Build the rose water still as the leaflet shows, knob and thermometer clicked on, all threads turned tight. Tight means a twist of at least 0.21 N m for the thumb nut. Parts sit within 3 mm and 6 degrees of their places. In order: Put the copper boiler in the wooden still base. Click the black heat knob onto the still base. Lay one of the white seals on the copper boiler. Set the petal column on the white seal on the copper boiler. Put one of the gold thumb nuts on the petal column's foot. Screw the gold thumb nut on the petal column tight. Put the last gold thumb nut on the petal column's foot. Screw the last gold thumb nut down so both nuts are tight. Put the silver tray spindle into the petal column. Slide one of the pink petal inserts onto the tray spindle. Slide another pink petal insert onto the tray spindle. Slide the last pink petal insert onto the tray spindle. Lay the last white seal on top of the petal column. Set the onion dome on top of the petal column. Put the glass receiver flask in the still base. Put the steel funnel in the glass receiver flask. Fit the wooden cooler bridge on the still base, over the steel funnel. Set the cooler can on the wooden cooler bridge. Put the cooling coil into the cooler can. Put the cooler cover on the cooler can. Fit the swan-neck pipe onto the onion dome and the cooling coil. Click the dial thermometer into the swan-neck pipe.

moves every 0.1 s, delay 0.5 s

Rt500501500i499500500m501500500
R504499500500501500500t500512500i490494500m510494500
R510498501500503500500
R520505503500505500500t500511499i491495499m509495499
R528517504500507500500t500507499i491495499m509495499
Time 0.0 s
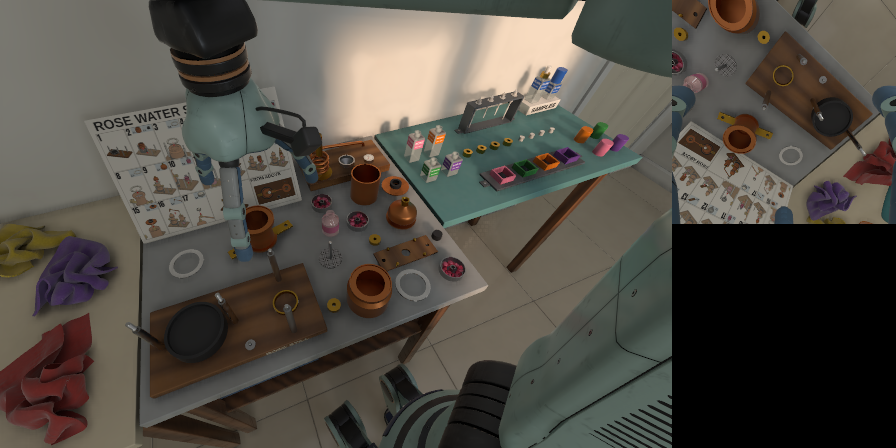C552 R476572316501600500414500449142t500418647i571541647m429541647e546509264

R534525504500510500500t500506500i496498500m504498500
R539528505500512500500t500505500i496497500m504497500
R540530505501513500500t500499501i492495501m508495501
R539531505501513499500t500516502i471483498m529483498
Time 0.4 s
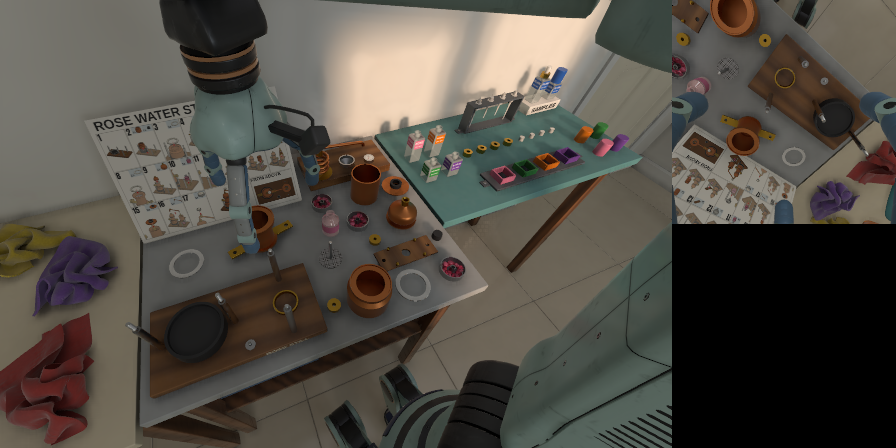C552 R479572316500600500413500451126t500429647i561535647m439535647e547508263

R538534505500514499500t500502500i499500500m501500500
R534537505500514499500t500515499i487493499m513493499
R530540504500514500500t500494499i515509500m485509500
R526544503501514500500t500494499
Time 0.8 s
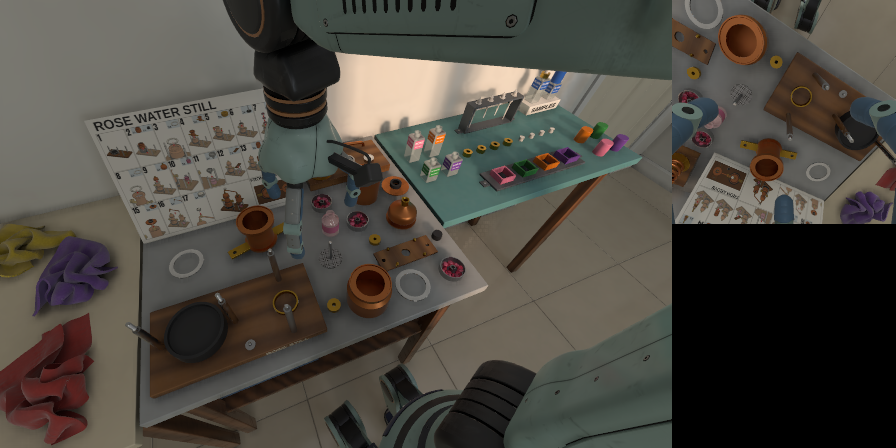C552 R494583318500600500406500465111t500437647i555532647m445532647e552508255

R520546503501514499500
R516548503500513499500i505503499m495503499
R511546502500511500500
R507544501501510500500
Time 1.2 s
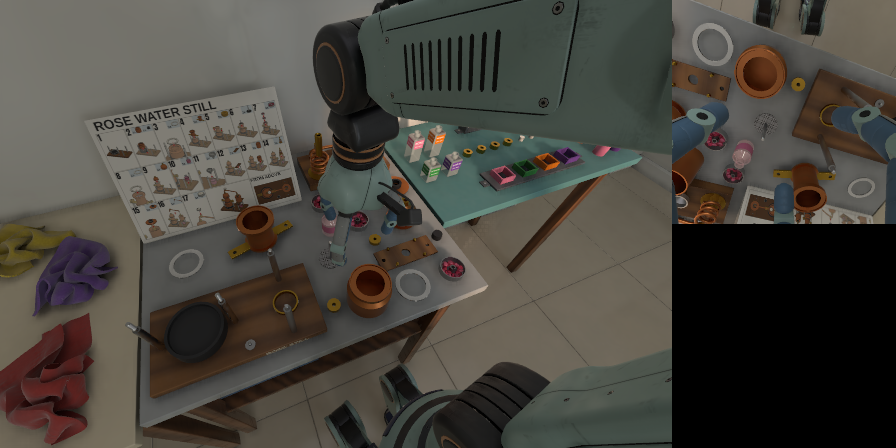C552 R510599320500600499401500486084t500446647i541524647m459524647e551508248

R505536500501508500500
R502525500500505500500
R501515500500503500500
hold
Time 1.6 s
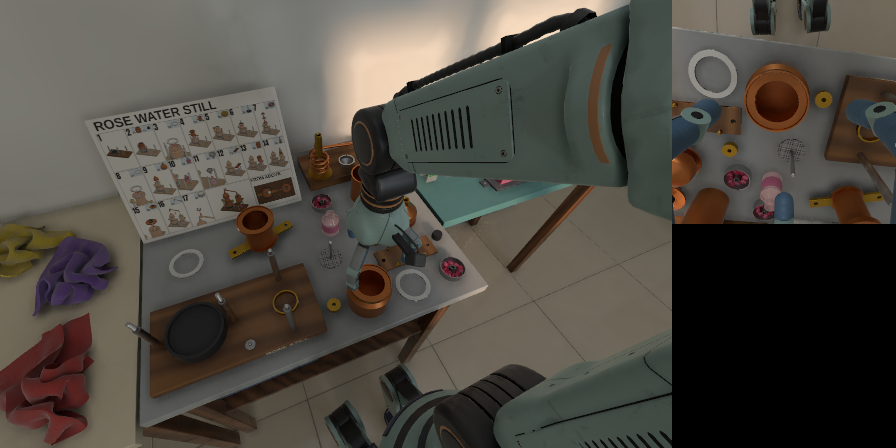C552 R518619321500600499400500505108t500438646i553531647m447531647e546508252

hold
hold
hold
R499508501t500509500i496497500m504497500
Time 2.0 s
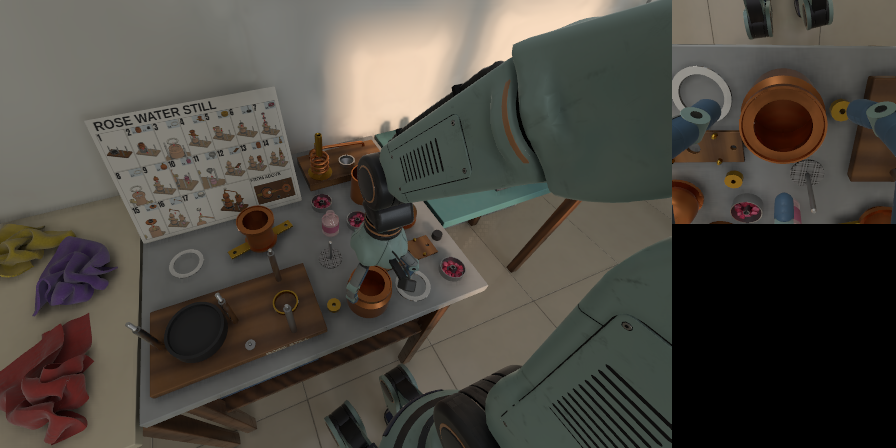C552 R520633321500600500401500516108t500438646i554531647m446531647e541509263

R499517501
R499519501t500507500i496497500m505497500
R500515501t500501500i495498500m505498500
R500509500t500499500i495498500m505498500
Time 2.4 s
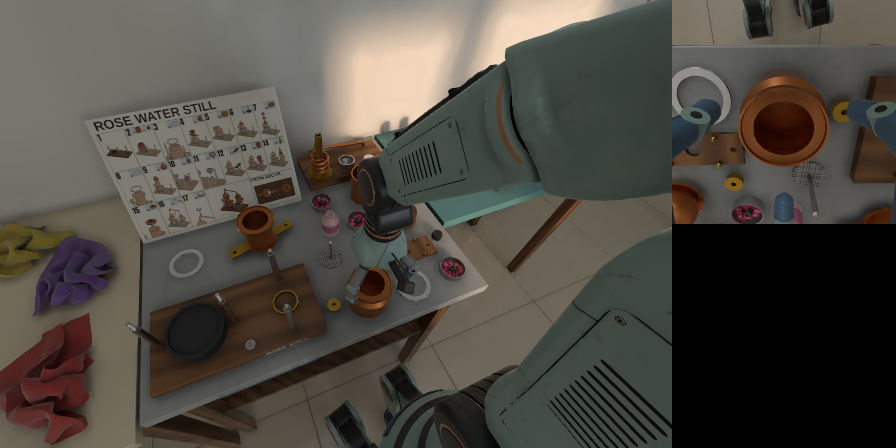C552 R520633321500600500401500516108t500438646i554531647m446531647e541509263

Ri495498500m505498500
Rt500501500i496497500m504497500
Rt500503500i496497500m504497500
Rt500504500i496497500m504497500
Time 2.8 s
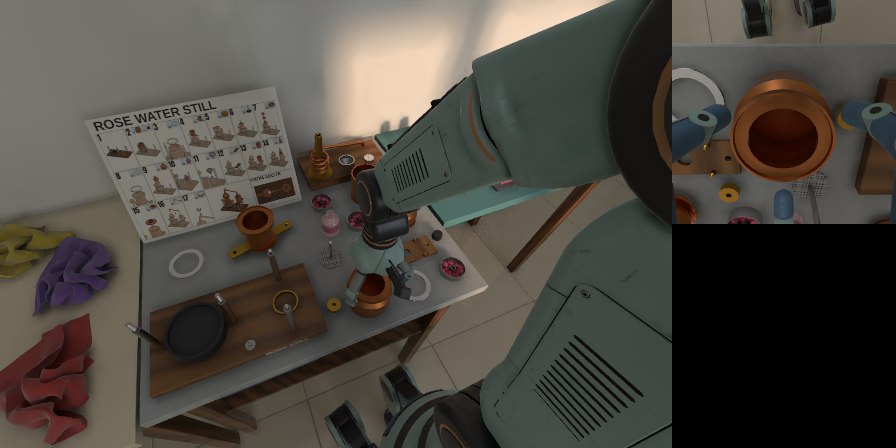C552 R520639321500600500401500516096t500446647i550528647m451528646e539510268

Rt500504500i496498500m501500500
Rt500505500i499500500
Rt500501500i499499500m502499500
Rt500509499i488493498m513492498
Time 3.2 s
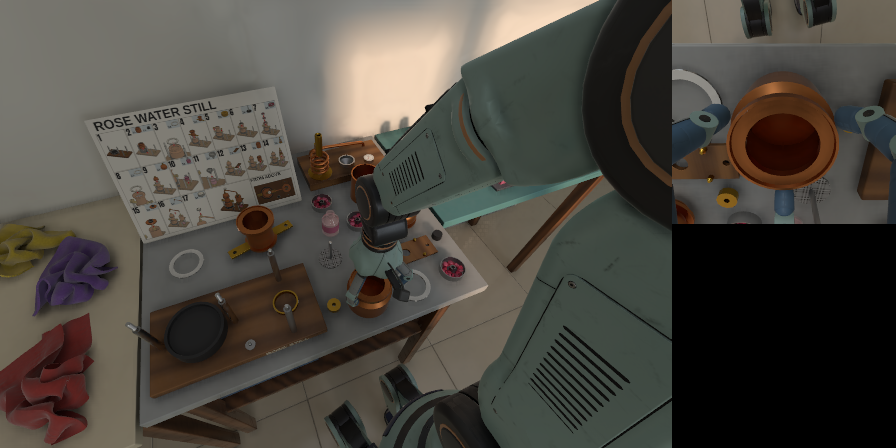C552 R520641321500600500401500516088t500446647i544526646m456526646e539510270

Rt500518498i476486495m524486495
Rt500524495i470483491m531482491
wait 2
R500493500m529482491
R500485500
R499474500
R497462499
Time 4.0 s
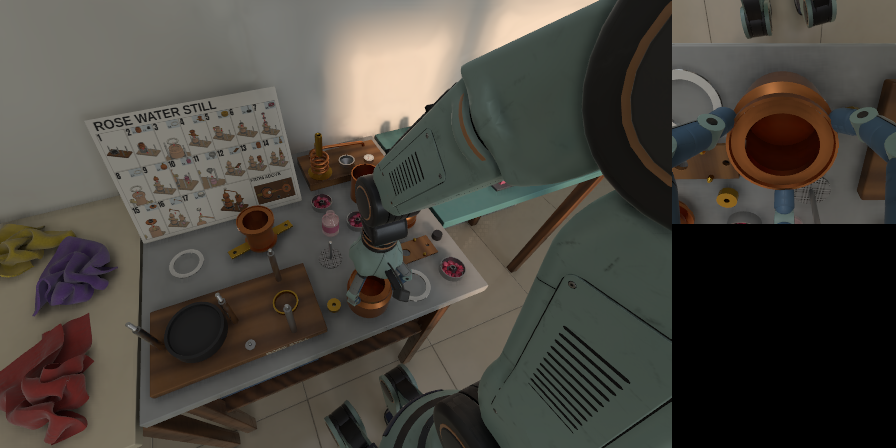C552 R520641321500600500401500516080t500451646i541523646m459524646e539510270

R493453497
R488450496
R480450495
R472454493
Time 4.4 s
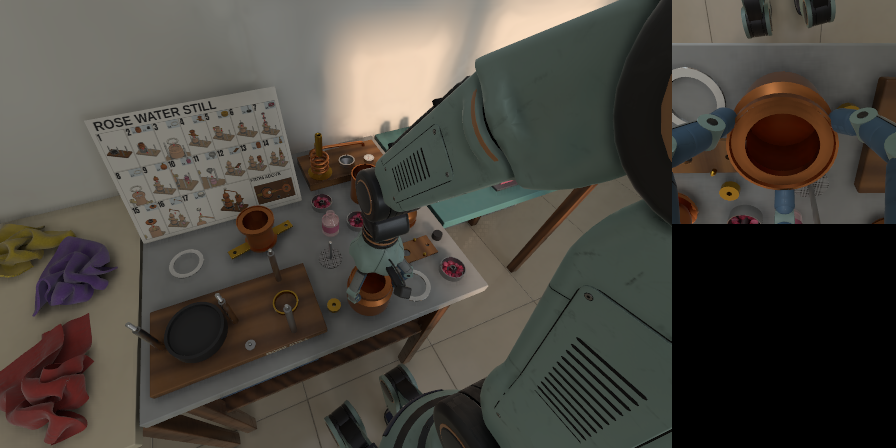C552 R520637321500600500401500516080t500451646i541523646m459525646e540509267

R464462491
R457471489
R451483488
R448490488
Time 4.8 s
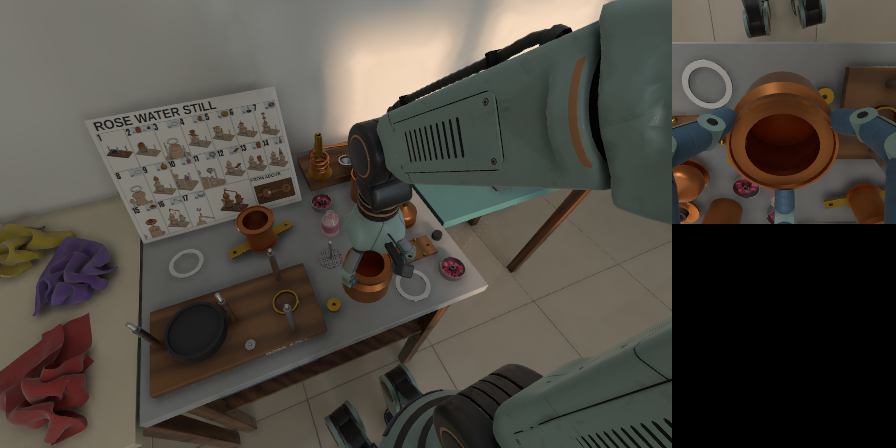C552 R516617320500600500401500516080t500451646i541523646m459525646e546508254

R447495487
R446496486
R447497487
R447497487
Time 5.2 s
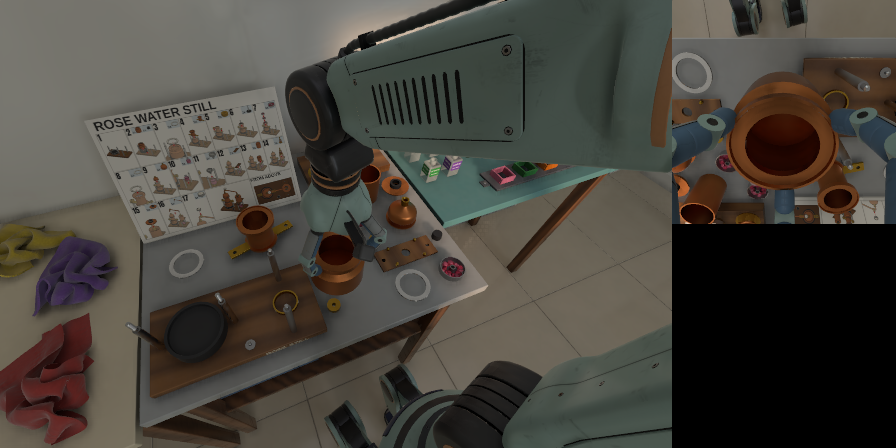C552 R496602316500600501401500516080t500451646i541524646m459525646e551508255

R446497486
R445497486
R447497487
R448498487
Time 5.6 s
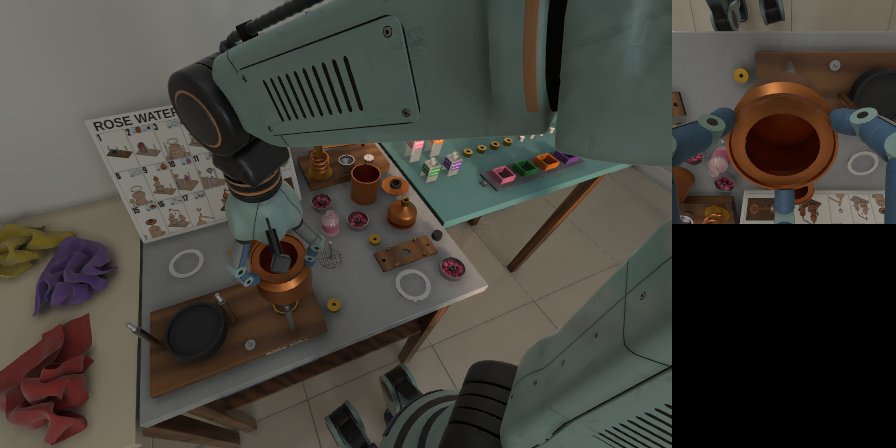C552 R477600311501600501401501516080t500451646i541524646m459525646e546509263

R454507489
R461517490
R475533494
R487546497
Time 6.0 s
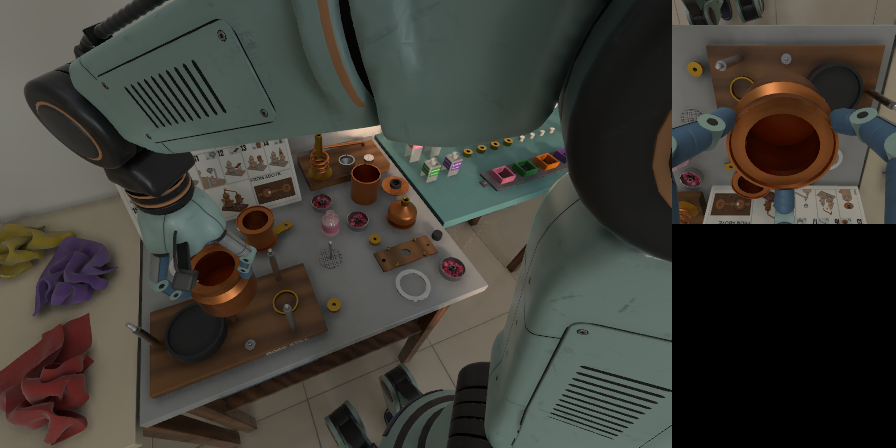C552 R450598304501600501401501516080t500451646i541524646m459525646e528512273

R495550499
R499546500
R501534501
R501522501
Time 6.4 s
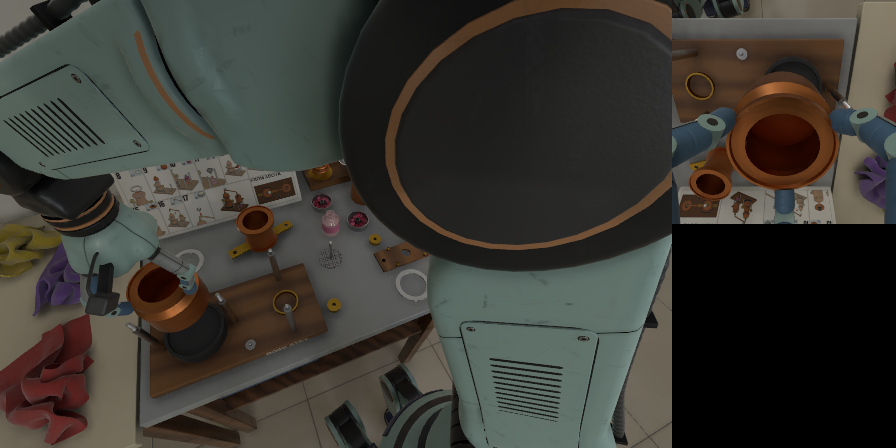C552 R434605300501600500401500516080t500451646i541524646m459525646e514517276

R500510500
hold
hold
hold
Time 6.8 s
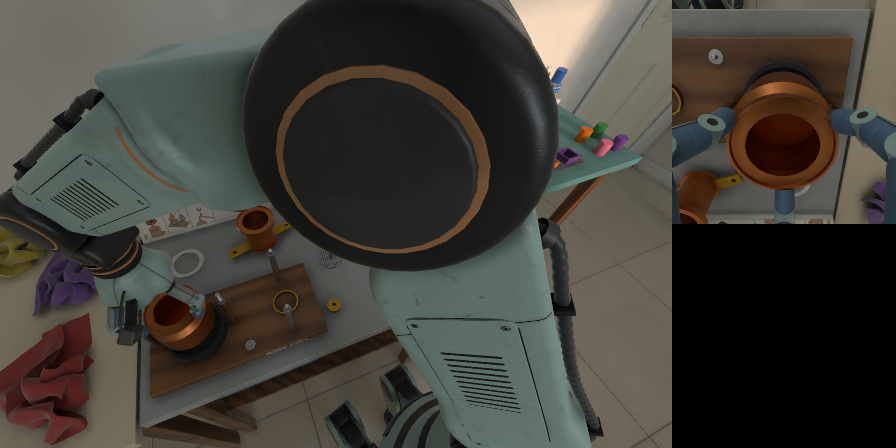C552 R433625300500600500401500516080t500451646i541524646m459525646e507521279

Ri471485491m528481491
R500500501
R500502501
R500503500
R500503500
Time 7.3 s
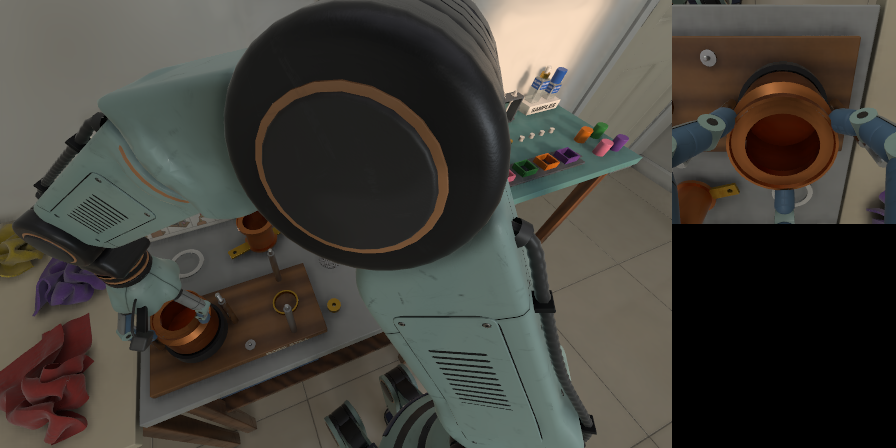C552 R433628300500600500401500516080t500451646i541524646m459525646e506522279

R500503500
R500504500
R500504500
R500504500
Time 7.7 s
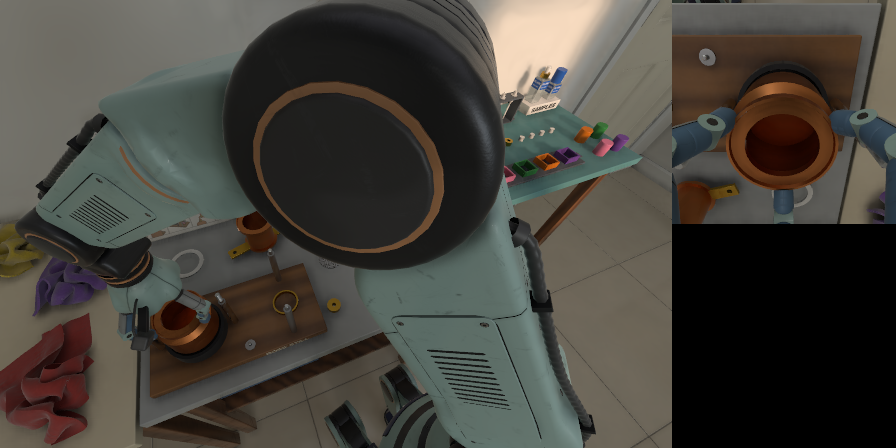C552 R433629300500600500401500516080t500451646i540524646m458524646e506522279

R500503500i472483492m529483492
R500502500
hold
hold
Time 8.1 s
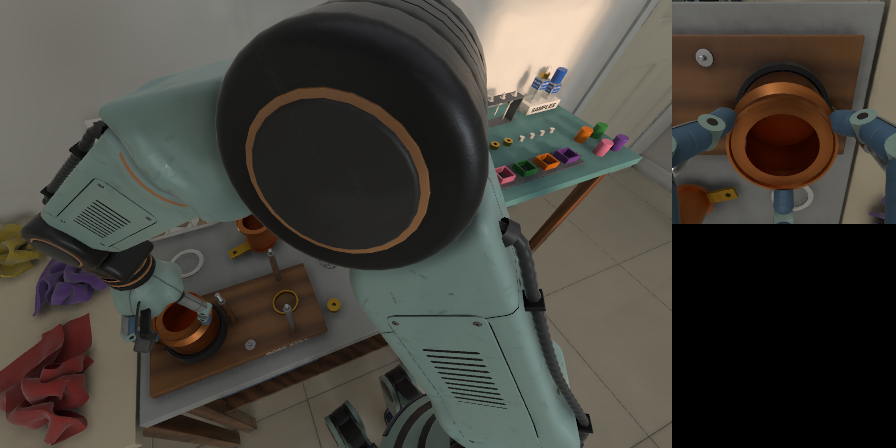C552 R433630300500600500401500516080t500451646i540524646m458524646e505523279

R501501500500501500500t500517497i478487495m523486495
R501500500500502500500t500506499i492496499m508495499
Rt500499500i501500500m499500500
R500499500t500497500i502502500m497501500
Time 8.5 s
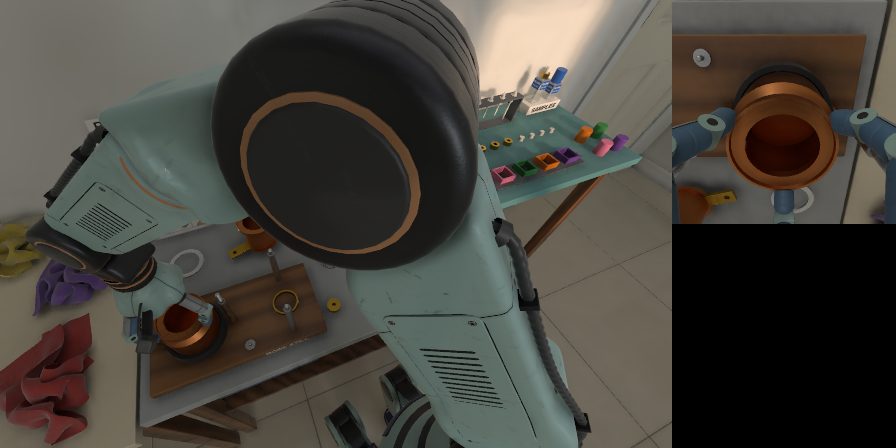C552 R432631301500600500401500516080t500451646i540524646m458524646e504523280

R500496500500499500500t500495500i504502500m496502500
R500492500500498500500t500493500i508504500m494503500
R500490500t500495500i506503500m496503500
R500492500t500498500
R500496500m499500500
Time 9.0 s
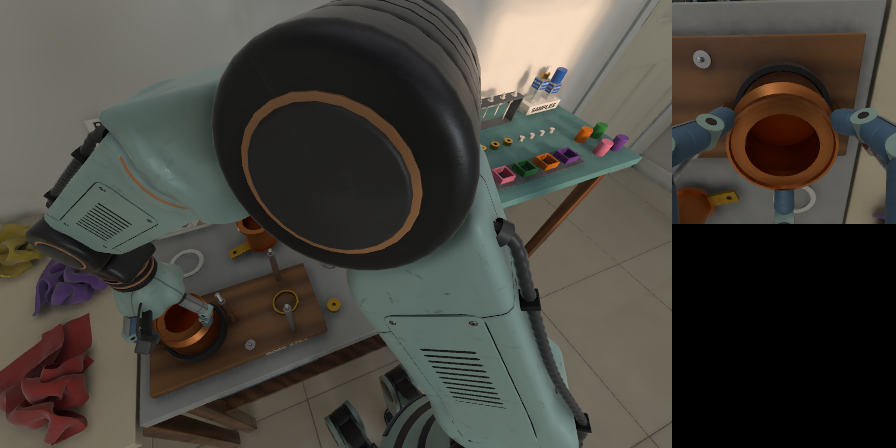C552 R433631301500600500402500518083t500450646i542525646m457525646e505523280

Rt500501500
hold
hold
R501489500t500512500i489494500m511494500
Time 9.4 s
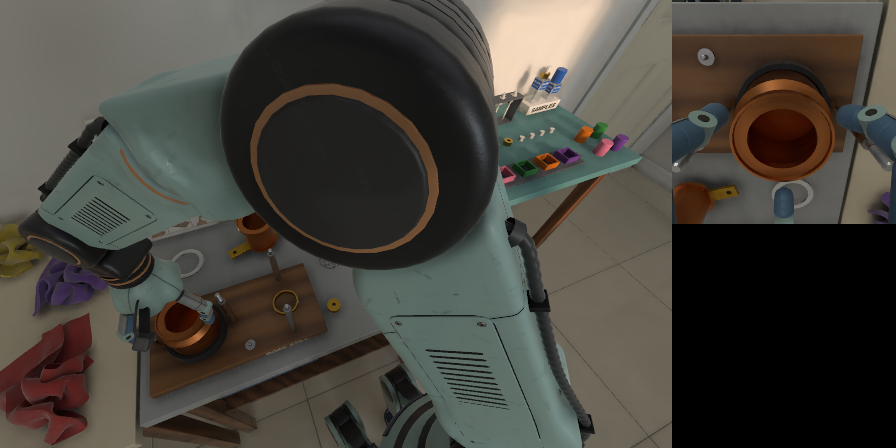C552 R433628301500600500401500516096t500443646i548528646m452528646e506522279

R504478502500499500500
R515471507500497500500t500511500i489494500m511494500
R526471512500496500500t500511500i490494500m511494500
R536481517500496500500t500511500i490494500m510494500
R544492521500496499500t500511500i490494500m510495500
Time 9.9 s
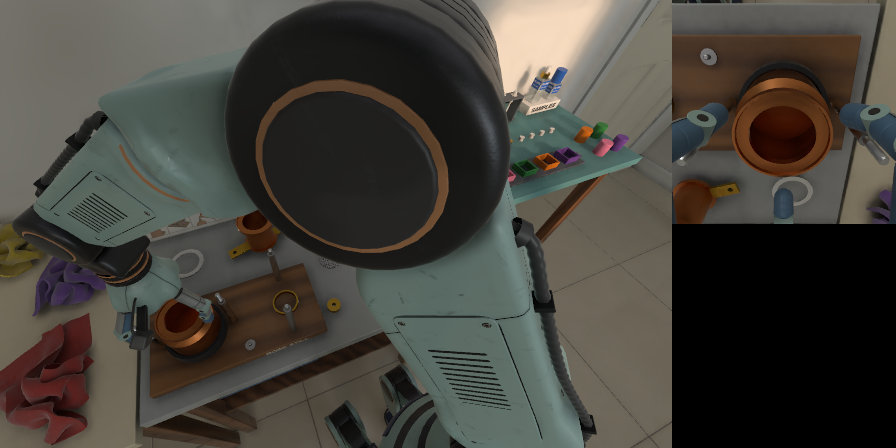C552 R433627301500600500401500516096t500444646i548528646m451528646e506522279

R547501522500496499500t500505499i493496498m507496498
R547505522500496500500t500503500i497498500m504498500
R548507523500495500500t500506499i493495498m508495498
R547508522500495499500t500514496i484490494m516490494
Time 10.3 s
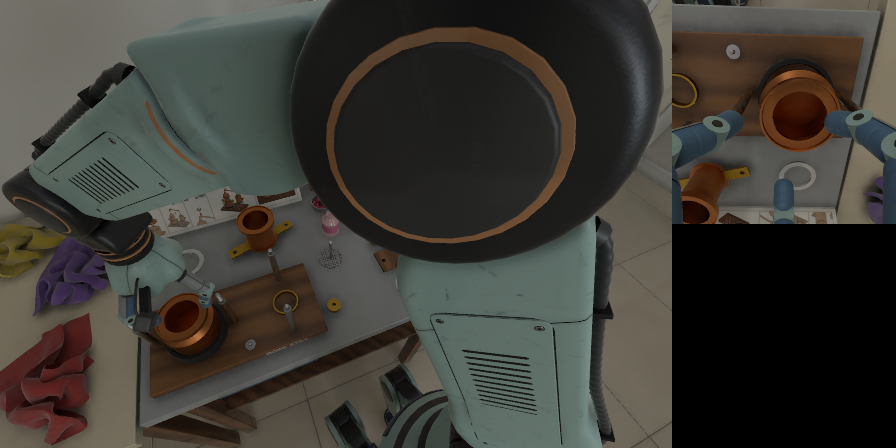C552 R439616303499600501401499513069t500458646i537522647m463521647e515517277

R548508523501495499500t500503499i496498499m504498499
R547507523501495499500t500496501i505503502m494504502
R548507522501495499500t500492503m490506504
R548508523500495499500
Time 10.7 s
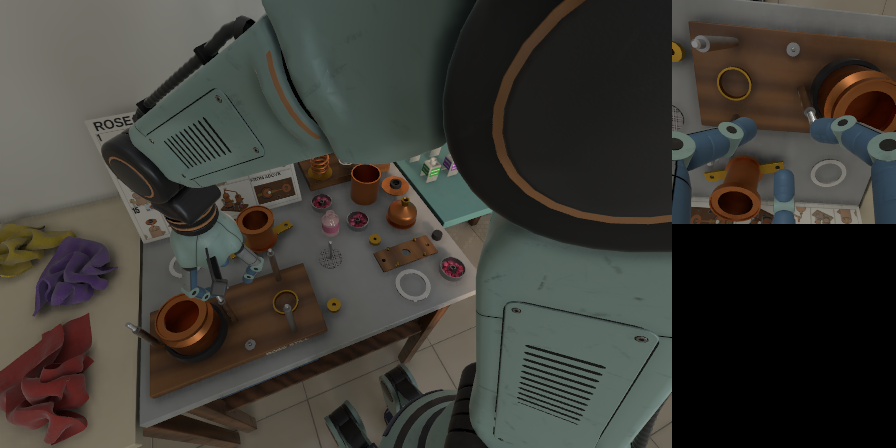C552 R461616314499600500400499505047t500468646i527516646m473516646e530512274

R548508523500494499500
R547508523501494499500
R548508523501495499500
R548507523501495499500
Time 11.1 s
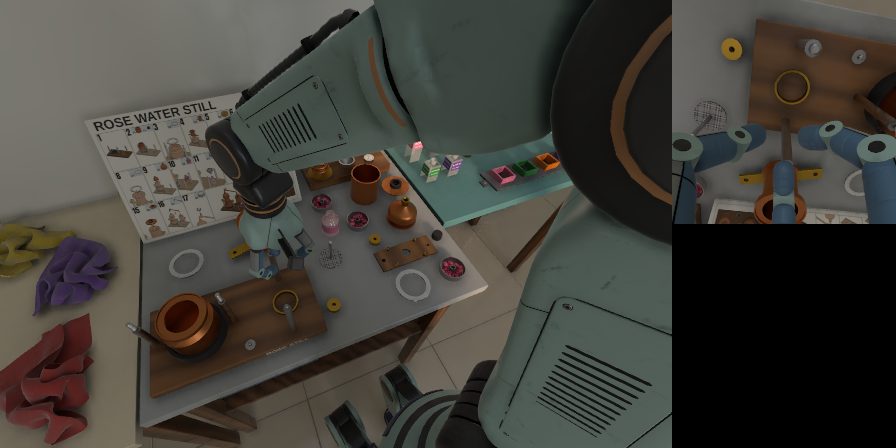C552 R479619322499600500400499499033t500473645i520512644m480512644e536511272

R548508524500494499500
R548508524500494498500
R547508524501495498500
R548507524501495499500
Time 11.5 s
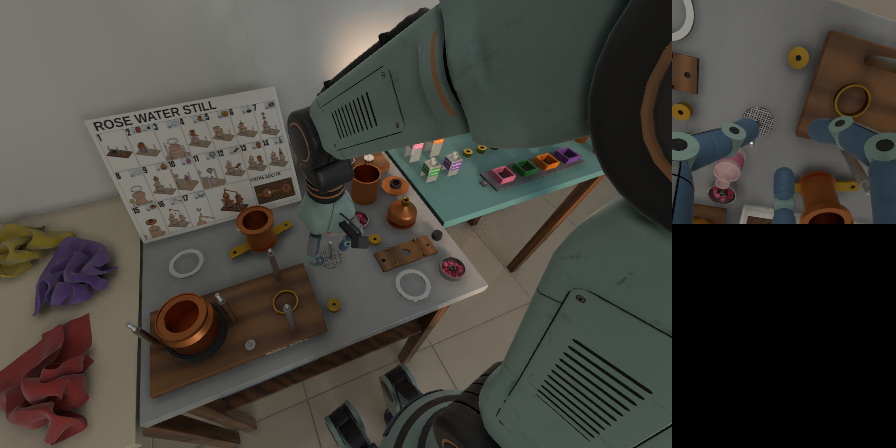C552 R500622332499600500400499490045t500469647i526515646m474515646e538510270

R547507523500495499500
R548508523500495499500
R549509524501495499500
R547509524501495499500
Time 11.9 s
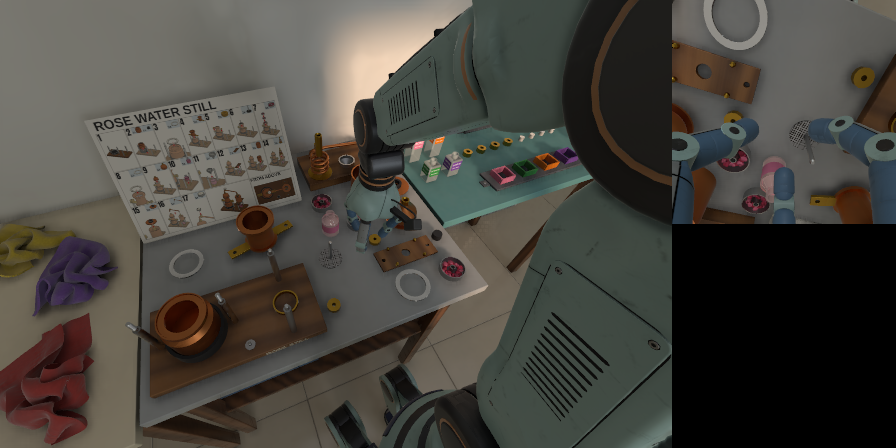C552 R521625341499600499402499482045t500469647i526515646m474515647e538511273

R546514523500496499500
R544521522500496499500
R534530518501496499500
R523534512501497499500
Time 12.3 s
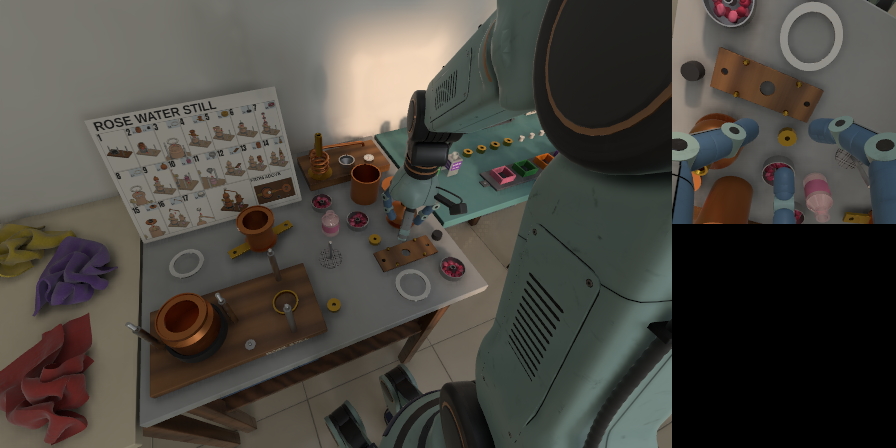C552 R542628351499600499403499475045t500469647i526515646m474515647e539513281

R512531507500498499500
R505521503500498499500
R501511501
hold
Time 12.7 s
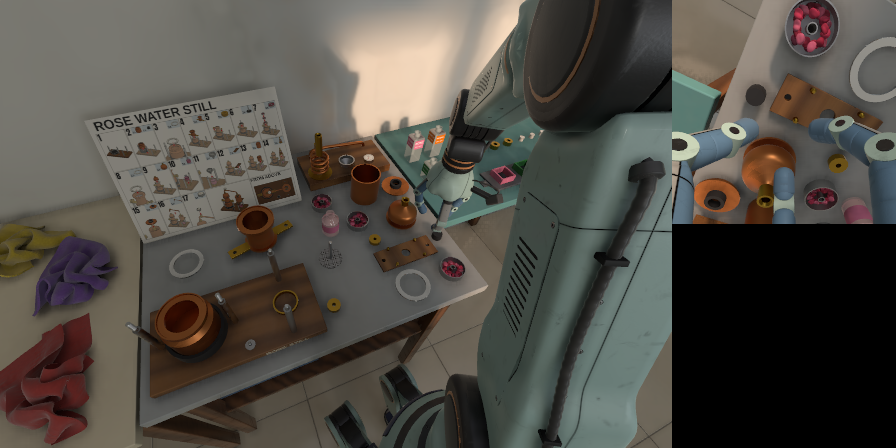C552 R562634360499600499405499468045t500469647i526515646m474515647e544517294

R499501500
hold
hold
hold
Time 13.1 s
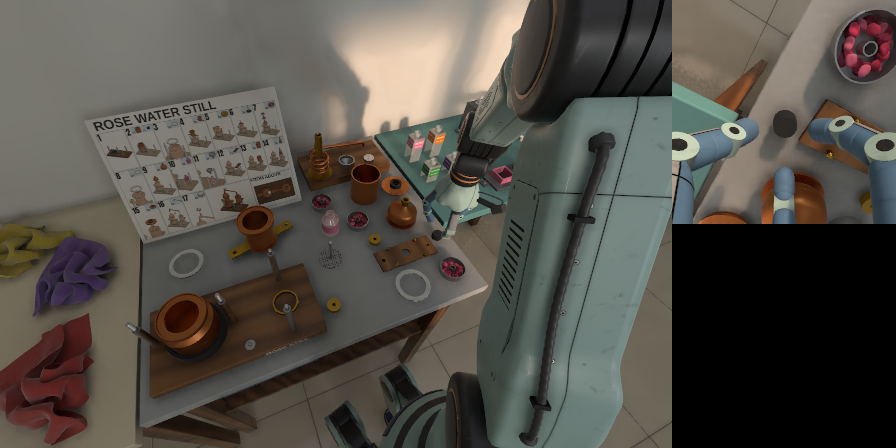C552 R568647363500600499407499464045t500469647i526515646m474515647e548523304

R499508500t500505500i496498500m504498500
R499517499
R499519499t500505500m504498500
R500515500t500505500i496498500m504497500
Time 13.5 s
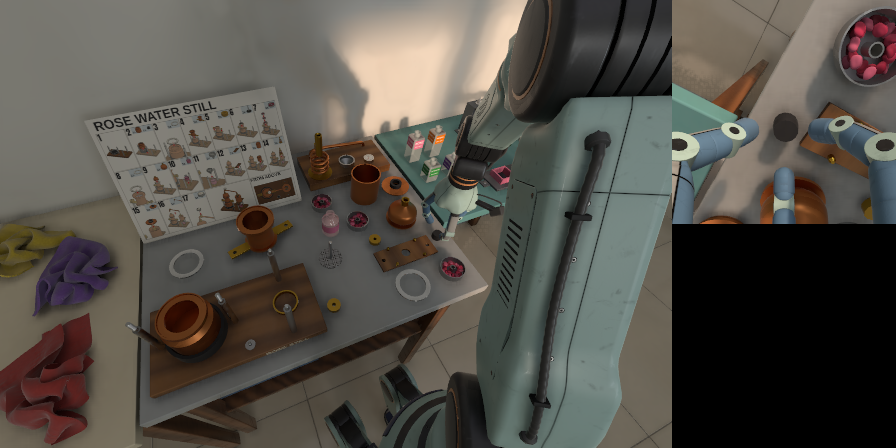C552 R568648363500600500407500464045t500469647i526515646m474515647e548523305

R500508500t500505500i497498500m504497500
Rt500505500i497498500m504497500
R500500500t500505500i496498500m504498500
Rt500505500i496498500m504498500
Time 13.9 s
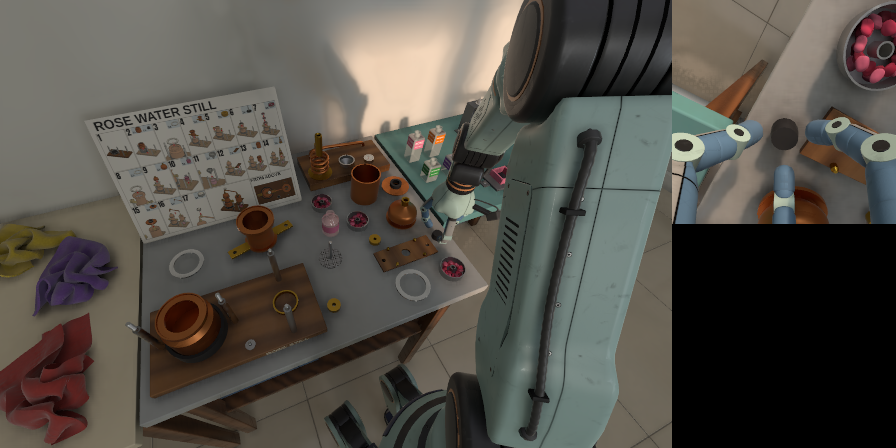C552 R568653363500600499407500464037t500474647i523513646m477513647e549525308

Rt500505500i496498500m504498500
Rt500503500i496498500m502499500
Rt500501499i500499500
Rt500514493i484490491m518490490
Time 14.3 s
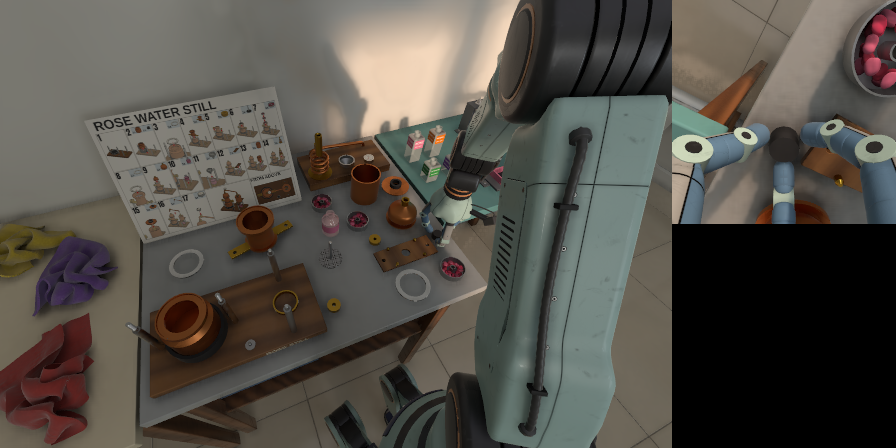C552 R568655363500600500407500464028t500479647i520512646m481511647e549526309

Rt500526484i470482477m532481476
Rt500533477i462478465m539477463
R500499500t500528482i467482473m534479471
R500494500t500523487i472485481m529482478
R499488499500501500500t500522487
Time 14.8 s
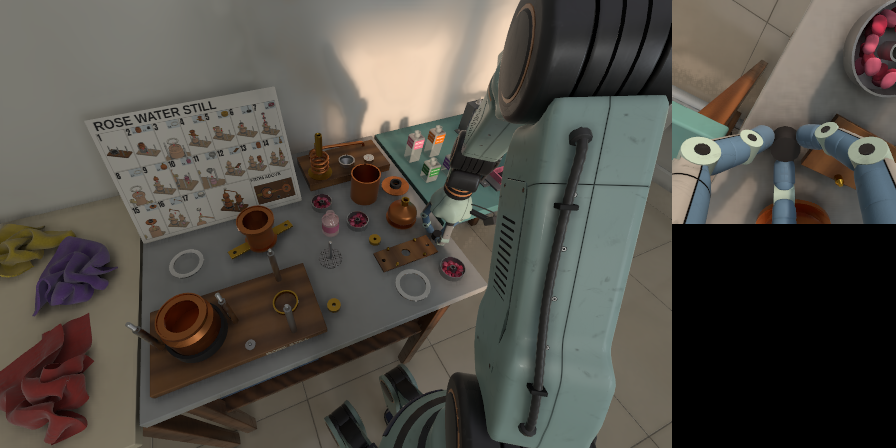C552 R568655363500600500407500464022t500482647i517510647m483510647e549526309

R495478497500502500500
R489470493500504500500
R478468486500505500500
R468472479500506500500t500524486i470484478m531481476
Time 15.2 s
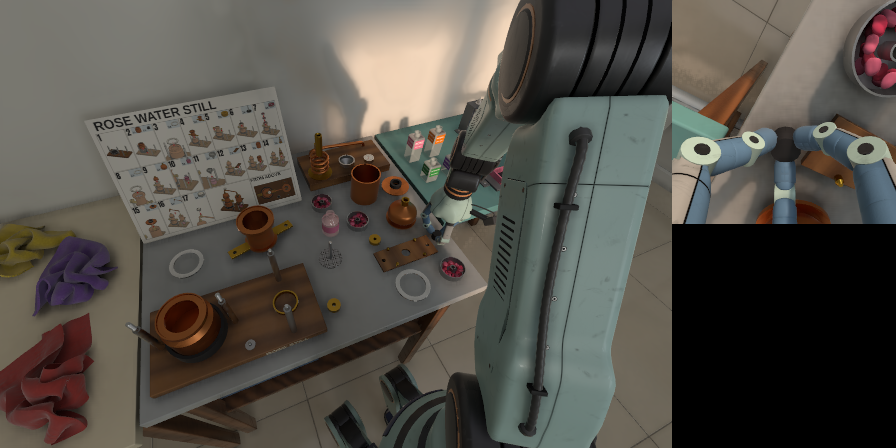C552 R568655363500600500407500464017t500485645i515508645m485510646e549526309

R461479474500507500500
R458485473500507500500t500527483i467483474m534479471
R457488473499507501500t500530480i464481470m537477467
R457489472499507501500t500531478i463480467m538476464
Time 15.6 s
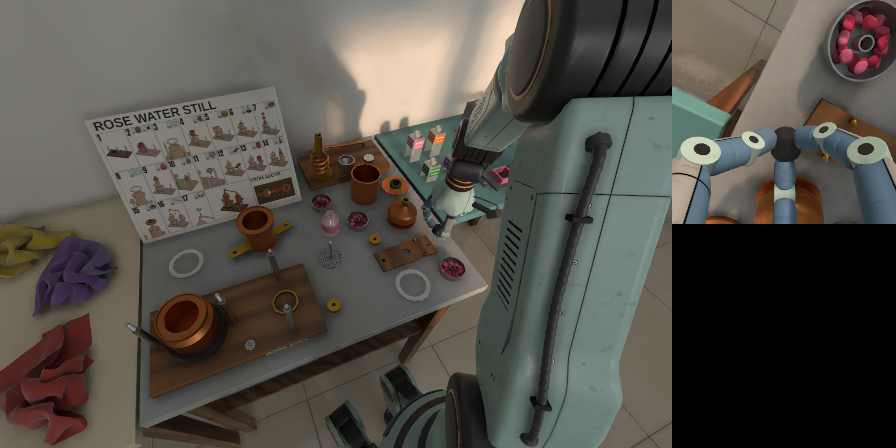C552 R566646361500600500406500467018t500485645i515508645m485509646e547522302

R457489471499508501500t500531479
R456489472499508501500i463480468
R456489472499508501500
R456489472500508501500
